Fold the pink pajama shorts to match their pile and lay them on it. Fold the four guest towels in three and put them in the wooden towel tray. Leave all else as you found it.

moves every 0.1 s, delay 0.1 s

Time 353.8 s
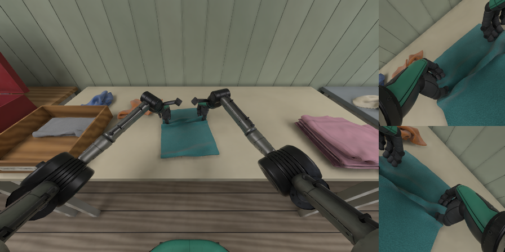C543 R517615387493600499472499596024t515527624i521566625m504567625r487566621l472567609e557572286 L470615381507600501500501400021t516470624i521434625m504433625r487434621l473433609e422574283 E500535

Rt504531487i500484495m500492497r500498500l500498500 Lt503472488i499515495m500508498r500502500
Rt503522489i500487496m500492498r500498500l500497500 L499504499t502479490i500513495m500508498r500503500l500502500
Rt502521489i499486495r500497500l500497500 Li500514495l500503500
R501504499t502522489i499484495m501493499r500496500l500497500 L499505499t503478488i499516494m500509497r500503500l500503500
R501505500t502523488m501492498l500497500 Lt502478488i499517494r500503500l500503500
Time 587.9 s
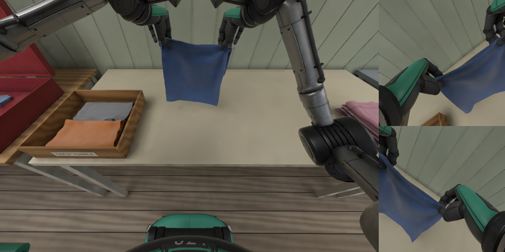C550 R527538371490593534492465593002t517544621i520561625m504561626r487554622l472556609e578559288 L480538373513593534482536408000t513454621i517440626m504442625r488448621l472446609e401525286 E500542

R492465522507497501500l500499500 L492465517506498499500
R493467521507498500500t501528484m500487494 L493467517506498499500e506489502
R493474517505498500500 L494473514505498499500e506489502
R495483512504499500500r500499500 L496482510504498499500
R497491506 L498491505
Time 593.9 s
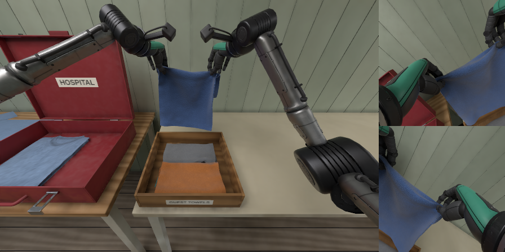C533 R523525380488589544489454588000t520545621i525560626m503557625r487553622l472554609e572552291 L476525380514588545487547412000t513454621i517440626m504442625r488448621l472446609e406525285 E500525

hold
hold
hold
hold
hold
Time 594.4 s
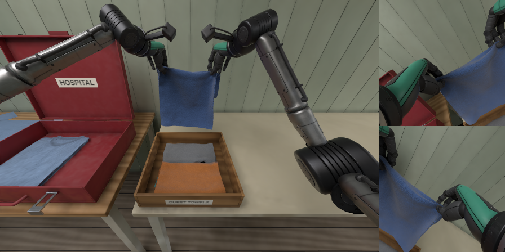C533 R523525380487589544489454588000t520545621i525560626m503557625r487553622l472554609e572553291 L476525380514588545487547412000t513454621i517440626m504442625r488448621l472446609e406525285 E500525

hold
hold
hold
hold
hold
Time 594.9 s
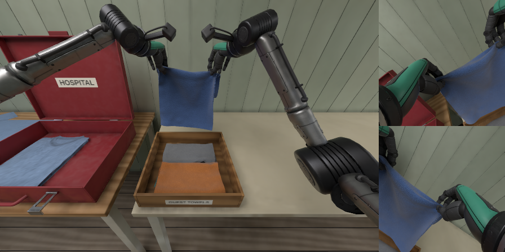C533 R523525380487589544489454588000t520545621i525560626m503557625r487553622l472554609e571553291 L476525380514588545487547412000t513454621i517440626m504442625r488448621l472446609e405525285 E500525

hold
hold
hold
hold
hold
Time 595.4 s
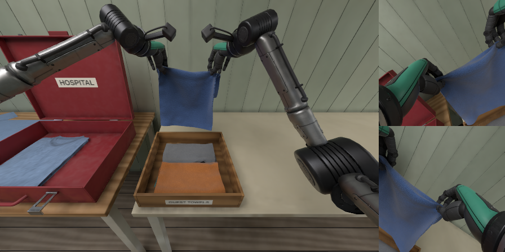C533 R523525380487589544489454588000t520545621i525560626m503557625r487553622l472554609e571553291 L476525380514588545487547412000t513454621i517440626m504442625r488448621l472446609e405525285 E500525

hold
hold
hold
hold
hold
hold
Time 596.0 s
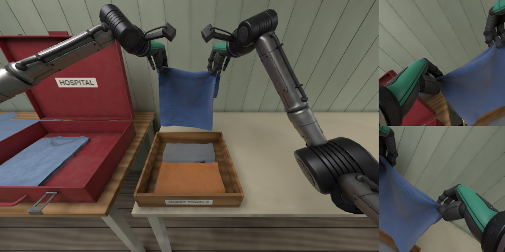C533 R523525380487589544489454588000t520545621i525560626m503557625r487553622l472554609e571553291 L476525380514588545487547412000t513454621i517440626m504442625r488448621l472446609e405525285 E500525

hold
hold
hold
R500505500500499500500 L500505500
R501511501499497500500 L501511500499500500500
R502517502498496499500 L501518500498500500500
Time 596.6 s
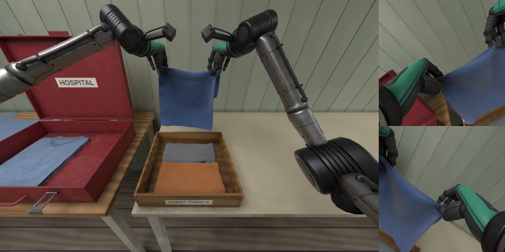C533 R523526380487589544488454588000t520545621i525560626m503557625r487553622l472554609e571553291 L476525380514588545487547413000t513454621i517440626m504442625r488448621l472446609e405525285 E500525

R502520503498495499500 L502521500497500500500
R501523502498494499500 L501523500497500501500
R501523502497494500500 L501523500498500501500
R501523502497494500500 L501523500498500500500
R502523503498494499500 L501523500497500500500
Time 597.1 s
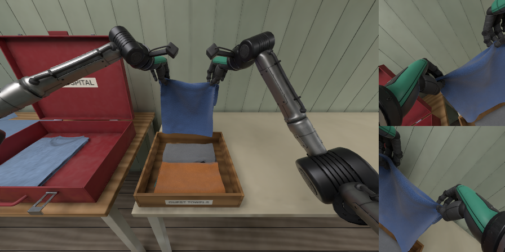C533 R523537381484591539480458589000t521545621i525560626m503557625r487553622l472554609e574558289 L476537380513590541486543411000t513454621i517440626m504442625r488448621l472446609e404530285 E500525

R502523503498494499500 L501523501497500500500e499505500
R501522502498495500500 L502523501497500500500
R501518501498496500500 L502518500
R501512501499497500500 L501512499499500501500
L500506499
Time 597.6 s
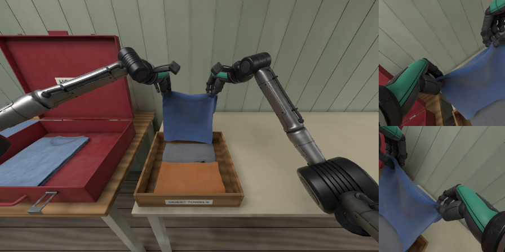C533 R524548382481592534471462588000t521545621i525560626m503557624r487553622l472554609e575563287 L477548380513592536486538409000t513454621i517440626m504442625r488448621l472446609e404533285 E500525

R500502499
hold
hold
hold
hold
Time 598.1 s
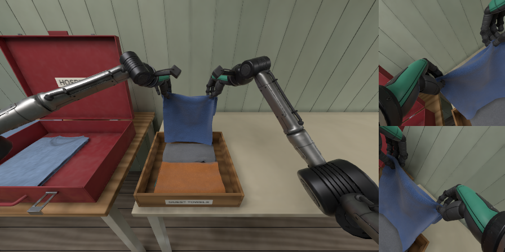C533 R524550383481592533470462587000t521545621i525560626m503557624r487553622l472554609e575564286 L477550380512592536486538408000t513454621i517440626m504442625r488448621l472446609e404534285 E500525

hold
hold
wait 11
R500505502499499499500 L500505500499500500500
R500511503 L500511500
R500514502498500499500 L501514499498499500500
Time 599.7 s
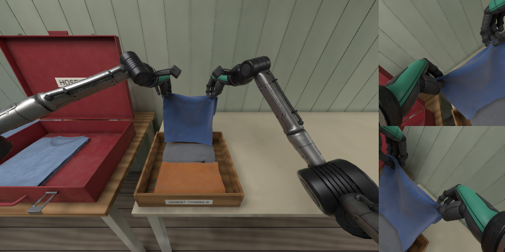C533 R524551383481593533469463588000t521544621i525560626m503557624r487553622l472554609e575564287 L477551380512593536486537408000t513454621i517440626m504442625r488448621l472446609e404534285 E500525

R500513499497500499500 L501513497497499500500
R500509490497501499500 L501509490496500500500
R500506481496502498500 L500505483496500500500
R500503476496502498500 L500503479496500500500
R500503476496502499500 L500504478496500501500
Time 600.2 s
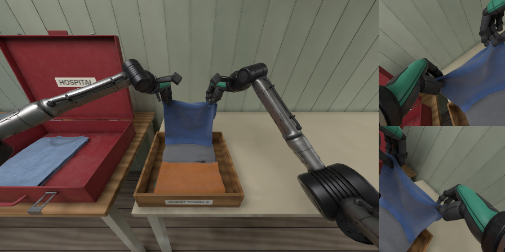C533 R524557379483594528470468590000t521544621i525560626m503557624r487553622l472554609e576567285 L477557376512594531486532406000t513454621i517440626m504442625r488448621l472446609e403536284 E500525

R500507478496502499500 L500507480496500501500e492498494
R500510481496502499500 L500509483496500501500
R500512482495503498500 L500511485496500500500
R499514483495503499500 L501514485495500500500
R499515484496502499500 L500515486495500501500
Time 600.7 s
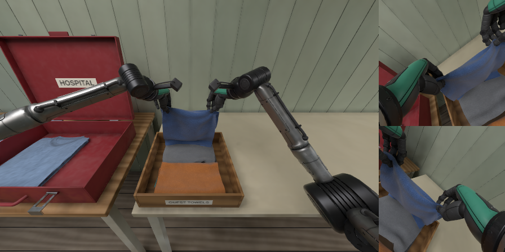C533 R524561368487597522473475593000t521544621i525560626m503557624r487553622l472554609e579571282 L477561366511596524486526404000t513454621i517440626m504442625r488448621l472446609e399537282 E500525

R500516485496502499500 L500516487496500501500
R500516485496502499500 L500516487496500501500
R500516485496502499500 L500516487496500501500
R500515485496502499500t500529484 L500515487496500500500
R500515485496503499500 L500516487496500500500
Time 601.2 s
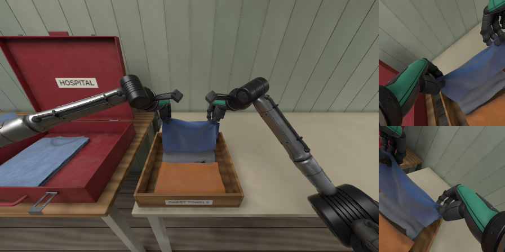C533 R524570360489598516477482596000t521544621i525560626m503557624r487553622l472554609e582576278 L477570359510598517486518403000t513455621i517440626m504442625r488448621l472446609e397539281 E500525

R500516486496503499500 L500516488496500501500
R500517487496502499500i494478491m502490496r500499500 L501517488496501501500e497502498
R500517487496502499500t500529483e506505493 L501517489496500500500e497502497
R500517487496502499500i496477490m501490496 L500516489497500500500
R500513490497502499500i501476490 L500513492497500501500
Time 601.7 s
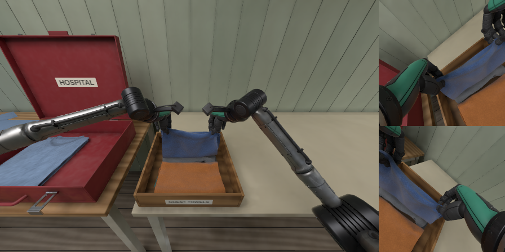C533 R524579352491599510481489598000t519545622i519562626m504556624r487552622l472554609e584580274 L477579352509599510485511402000t513455621i517440626m504442625r488448621l472446609e395541279 E500525

R500510493 L500510494
R500504497 L500504497499500500500
R500501499499500500500i502475490
Rm501491496
Rt500530483l500499500
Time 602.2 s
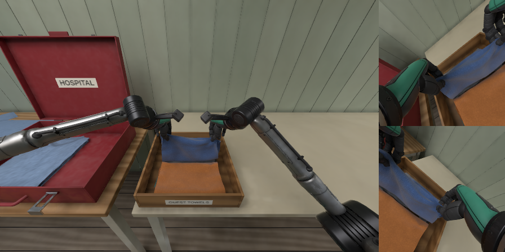C533 R524583349492599507483492598000t520544622i519561626m504555624r487552622l472554609e585581272 L477583350509599507485508401000t513455621i517440626m504442625r488448621l472446609e395543278 E500525

Rr500499500
hold
Rm501492496
hold
Rt499531482i498474489l501499500
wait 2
Rr500499500
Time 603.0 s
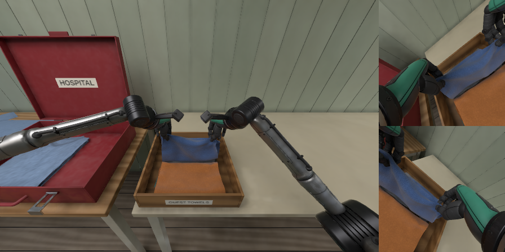C533 R524583349492599507483492598000t523544622i523561626m504552624r487551622l473552609e585581272 L477583350509599507485508401000t513455621i517440626m504442625r488448621l472446609e395543279 E500525

hold
R500501500 L500501500
R500505500499501500500 L500505500499500500500
R499510501498502500500 L499510501498500501500
R498515503497503500500 L499515504497500501500
R498517506496503499500 L498517507496500501500
R499516510495502499500 L499517510495500501500
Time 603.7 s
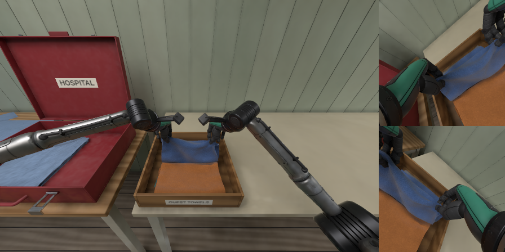C533 R523588350492600504486495599000t523544622i523561626m504552624r487550622l473552609e584582272 L477588351508600504485505401000t513455621i517440625m504442625r488448621l472446609e396544279 E500525

R500513513495501499500 L500514513494500501500
R500513516494500499500 L500513516494500501500
R500512518494500499500 L500512517494500500500
R500511518495500499500 L500512518495500500500
R500511517496500500500 L500511518496500501500e515500510
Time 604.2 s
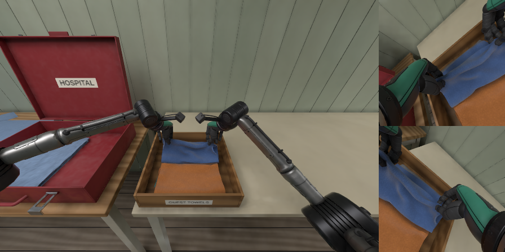C533 R523595357494600493487506599000t523544623i523561626m504552623r487550622l473552609e579581276 L477595358506600493485494401000t513455621i517440625m504442625r488448621l472446609e401546283 E500525

R500511517496500500500 L500510517496500501500e515499510
R500510517496500499500 L500510517496500501500
R500511517496500499500 L500511517496500500500
R499511517497500500500 L500512517497500500500
R500512516497500500500 L500512516497499501500
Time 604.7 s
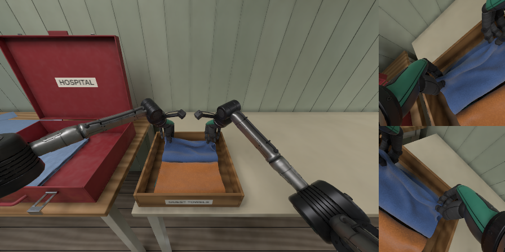C533 R524601366495599485487514598000t523544623i523561626m504552623r487550622l473552609e572577281 L477601367505599485485486402000t513455621i517440625m504442625r488448621l472446609e410547288 E500525

R500512516497500499500 L500512516497499501500
R500513515 L500513515498500500500
R500513513498500500500 L500513513498500500500
R500511509 L500511509
R500508506 L501508505
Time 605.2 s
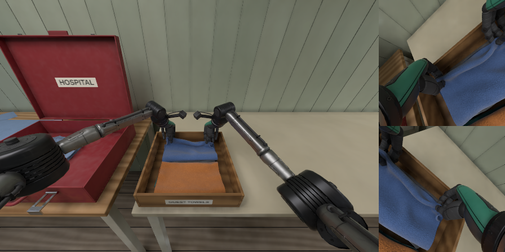C533 R524608374495598480487520597000t523544623i523561626m504552623r487550622l473552609e566573285 L477608374504598480485481403000t513455621i517440625m504442625r488448621l472446609e419549291 E500525

L499506503m501511495l500501500
hold
hold
hold
R500499498503500500500 L500499499502500500500
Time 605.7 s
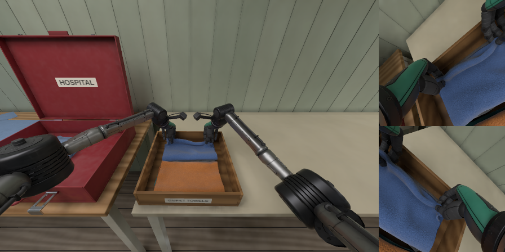C533 R524610375495598480487519597000t523544623i523561626m504552623r487550622l473552609e565572286 L477610375504598480485481403000t513455621i517440625m504442625r488448621l472447609e421551292 E500525

R500499496505501500500 L499497497504500500500
R500499495506501500500 L499496495506500499500
R500498495505500501500t498531482i497475490 L499497495506500499500i503523491
R499498496503499501500t496521489i497482493m500498499r500504500l499504500 L500498496t505481490i503517493m501507496r500497501l500496500
R500498498t495501498i500494497m500507501r500511500l500507500 L500498498501500500500t503500499i504505498m500499499r500491500l501493500
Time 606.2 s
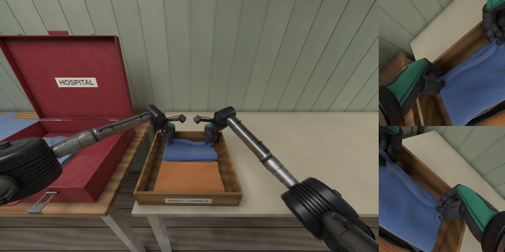C533 R523609373495599489488511599000t521544623i519561626m504552623r487550622l473552609e568576282 L477609374505599489485489402000t513455621i517440626m504442625r488448621l472446609e416551290 E500525

R501499500501500500500t494486502i503503499m500513502r501510500l500512500 Lt502515503i503496500m500493500r500487500l500488500
R500499500t493483502i501504499m500514502r500511500l500509500 L500499499501500500500t501517503i501494500m500493500r500489500
R500498499t493484502i500505500m500511502r500507500l500508500 L500498499t500517503i501493500m500494500l500493500
R500497498t497492500i500503500m500503500 L500498499t500507501i501497500m500498500
R500498499501500500500t500499500i500501500l500503500 Lt500501500
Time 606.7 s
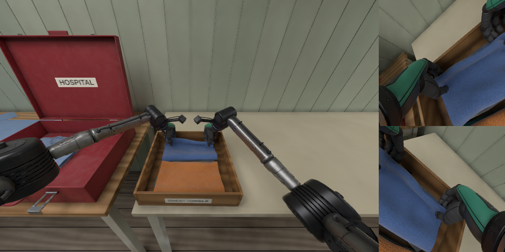C533 R523608373495599490487509599024t514527624i521566625m504567626r487565621l472566609e569577282 L477608373505599490485491402024t515473625i521434625m504434625r488434622l472433609e415551289 E500525

R500498500i500499500m500498500 L500497500t500498500i500501500
R500492501t501502500 L500491501
R501483502t500497500i500503500m500503500r500504500l500504500 L500484502501500499500t500502500i500497500m500497500r500497500l500496500e498490501
R501475502t500491500i500509500m500509500r500509500l500509500 L499476501t500508500i500492500m500492500r500491500l500491500
R502471500501500500500t500487500i500513500m500513500r500512500l500513500 L498471500501500500500t500513500i500487500m500487500r500489500l500486500
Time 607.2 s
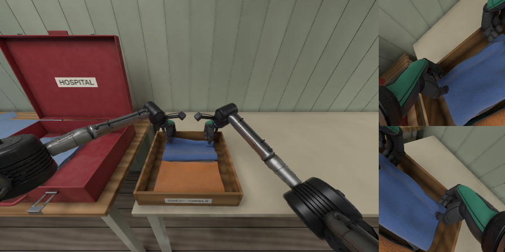C533 R524604373495599491487509599026t515526624i521567625m504567625r487568621l472570609e569576282 L477604374506599491485491401026t515474625i521433625m504433625r488432622l472430609e414549290 E500525

R503469498504500501500i500510500r500510500 L497468498504500500500r500490500l500490500
R505470496506500501500 L495470496506500499500
R507471493507500501500 L493470493507500499500
R508472490507500501500e516498495 L491471490507500499500
R509473487507500501500 L490472487507500499500
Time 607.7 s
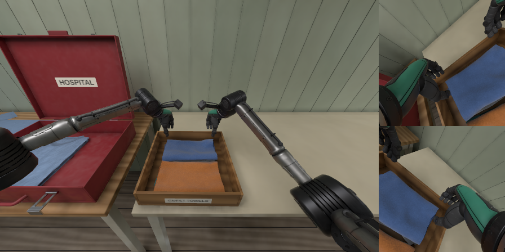C533 R526588372493600500487499599049t515514624i521579625m504579625r487580621l472582609e573574282 L474588372507600499485500401049t515485625i521421625m504421625r488421622l472419609e408544287 E500525

R511472485507500501500 L489472485507500499500
R513474482506500501500 L488474482506500499500
R514474480506500501500 L486474480506500499500
R516476477507500501500 L484476477507500499500
R516477475507500501500 L483477476507500499500e475492477
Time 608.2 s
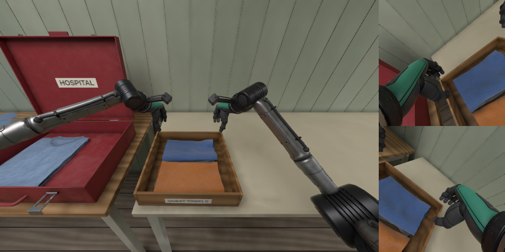C533 R532574364492599513488486598050t515514624i521579625m504579625r487580621l472582609e583575278 L468574364509599512486514402049t515485625i521421625m504421625r488421622l472419609e396540280 E500525

R514482478505500500500 L486482479505500500500
R510487484503500500500 L490487484503501500500
R505494493 L495494492
L499499498500500500500
L500500501
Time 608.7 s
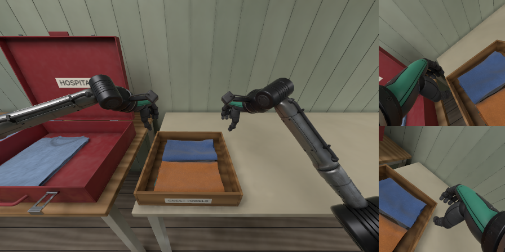C533 R537567356491598520488479597050t515514624i521579625m504579625r487580621l472582609e590576272 L462567357510598519485521403049t515485625i521421625m504421625r488421622l472419609e387538271 E500525

R500500500
hold
hold
E492500
E471498
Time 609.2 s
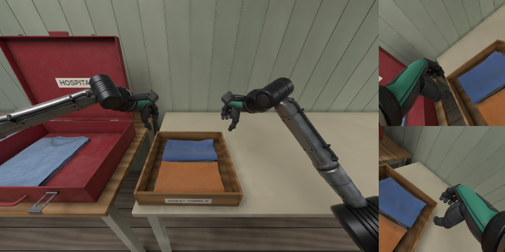C533 R537567356491598520488479597050t515514624i521579625m504579625r487580621l472582609e590576272 L462567357510598519485521403049t515485625i521421625m504421625r488421622l472419609e387538271 E500525

E439495
E405492
E377490
E359489
E354488
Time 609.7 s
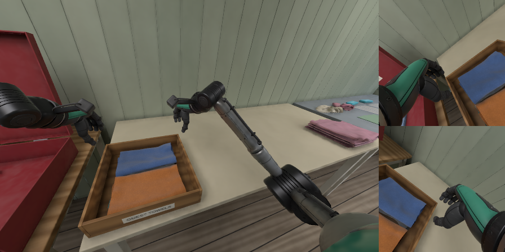C531 R483569361484598515451479584050t515514624i521579625m504579625r487580621l472582609e565577305 L414568332501598522525521405049t515485625i521421625m504421625r488421622l472419609e378539224 E477523

E363489
E385491
E417493
hold
hold
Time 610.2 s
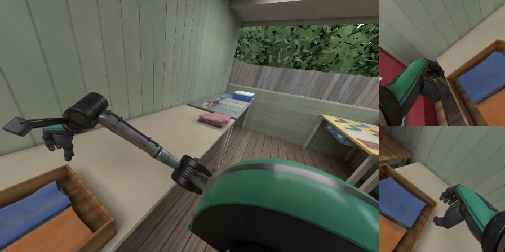C524 R407571326479598502410479539050t515514624i521579625m504579625r487580621l472582609e505580329 L367571262488598518576521438049t515485625i521421625m504421625r488421622l472419609e403542153 E441520

hold
hold
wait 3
E505501
E523504
E553509
